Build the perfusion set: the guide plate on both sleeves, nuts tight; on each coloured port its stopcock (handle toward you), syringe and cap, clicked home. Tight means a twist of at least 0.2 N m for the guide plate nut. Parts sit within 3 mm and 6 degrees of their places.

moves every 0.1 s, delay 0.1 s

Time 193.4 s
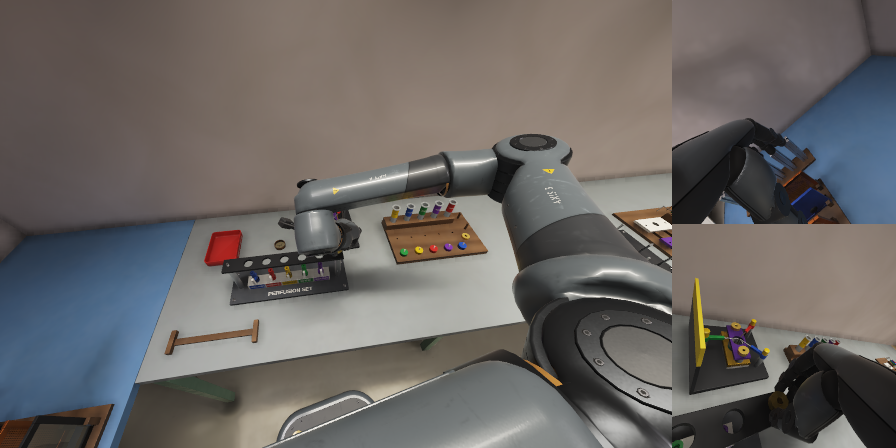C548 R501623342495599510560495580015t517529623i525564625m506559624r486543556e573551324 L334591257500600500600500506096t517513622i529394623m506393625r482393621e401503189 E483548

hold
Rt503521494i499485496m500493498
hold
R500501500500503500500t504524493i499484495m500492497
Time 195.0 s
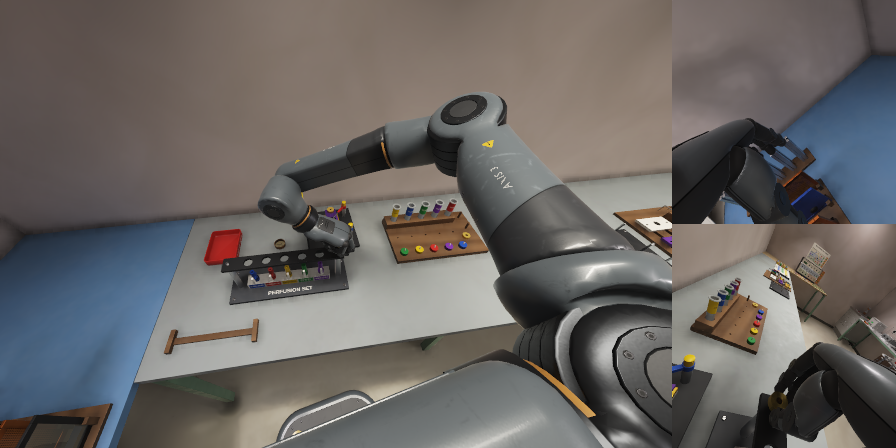C548 R500623342506599509598495483015t516529624i525564625m506558624r486543556e547539328 L334590257500600500600500506096t517513622i529394623m506393625r482393621e401503189 E483548

R501498500e499496500
Re499495500
R501498500
hold
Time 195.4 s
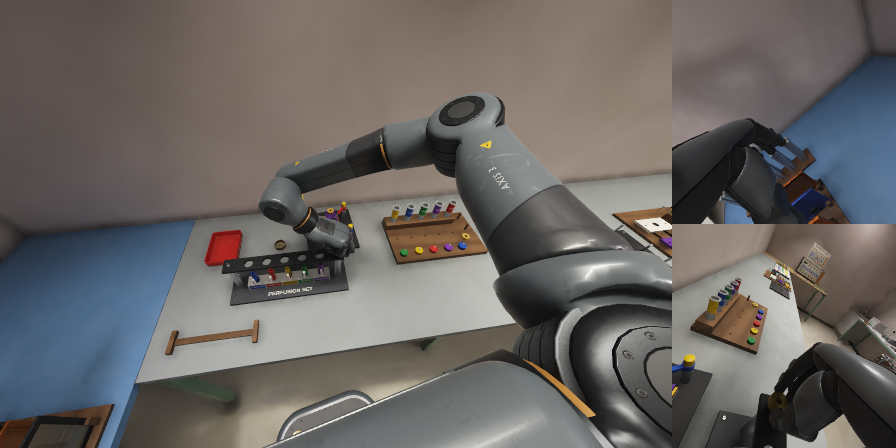C548 R500624342506599509598495483015t516529624i525564625m506558624r486543556e546539328 L334591257500600500600500506096t517513622i529394623m506393625r482393621e401503189 E483548

hold
Rt504520493i499487495m500494497
R501498500500497500500t501507498i500496499m500498499
R502497501499488500500t500499500i500501500m500501500
R502496501498478500500t500499500i500501500m500501500
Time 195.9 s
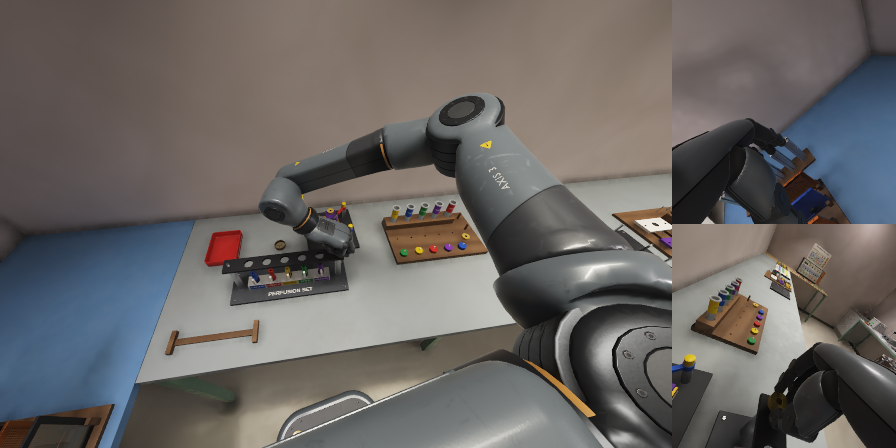C548 R500624342506599509599495485016t516528624i525564625m506558624r486543556e547539328 L334591257500600500600500506096t517513622i529394623m506393625r482393621e400503189 E483548

R501497501497466501500t500499500i500502500m500502500
R501500502496455501500t500499500i500503500m500502500
R501501502495450499500t500496500i501505500m500507500r500499502
R500501501495450498500t501493500i501506500m500512500r500499505
